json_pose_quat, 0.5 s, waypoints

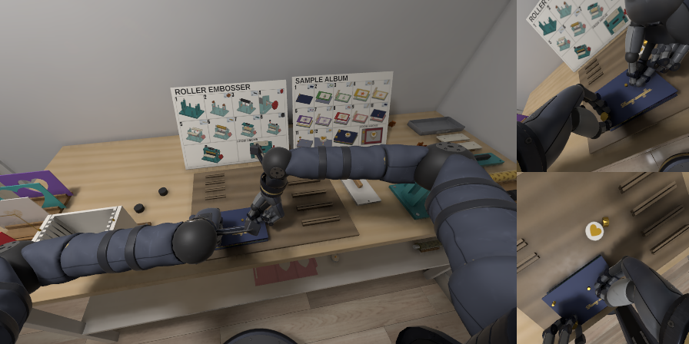R 446 -49 47, -22 68 -70, 21 -66 -72, 0, tips 16 41 124, 24 50 125, 5 46 123, -9 41 61, -21 40 55. L 412 49 49, 1 0 -100, -100 -2 -1, 14, tips 15 -32 125, 24 -59 126, 6 -63 125, -10 -41 66, -21 -39 60. Base. Head -10 46. Camera 129 -15 575, 69 -12 -72, -17 -98 0
{"right": {"position": [0.446, -0.049, 0.047], "rotation": [0.385, -0.910, -0.141, 0.060], "gripper": 0.000, "thumb": [0.016, 0.041, 0.124], "index": [0.024, 0.050, 0.125], "middle": [0.005, 0.046, 0.123], "ring": [-0.009, 0.041, 0.061], "little": [-0.021, 0.040, 0.055]}, "left": {"position": [0.412, 0.049, 0.049], "rotation": [0.001, -0.713, 0.701, -0.004], "gripper": 0.014, "thumb": [0.015, -0.032, 0.125], "index": [0.024, -0.059, 0.126], "middle": [0.006, -0.063, 0.125], "ring": [-0.010, -0.041, 0.066], "little": [-0.021, -0.039, 0.060]}, "base": [0.000, 0.000, 0.000], "head": [-0.175, 0.799]}

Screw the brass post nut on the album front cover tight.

{"right": {"position": [0.446, -0.049, 0.045], "rotation": [0.386, -0.910, -0.141, 0.061], "thumb": [0.016, 0.044, 0.123], "index": [0.023, 0.048, 0.125], "middle": [0.006, 0.050, 0.125], "ring": [-0.010, 0.041, 0.061], "little": [-0.021, 0.040, 0.054]}, "left": {"position": [0.410, 0.050, 0.048], "rotation": [0.000, -0.418, 0.909, 0.000], "gripper": 0.000, "thumb": [0.016, -0.039, 0.122], "index": [0.023, -0.056, 0.124], "middle": [0.006, -0.060, 0.124], "ring": [-0.010, -0.041, 0.060], "little": [-0.021, -0.039, 0.056]}}
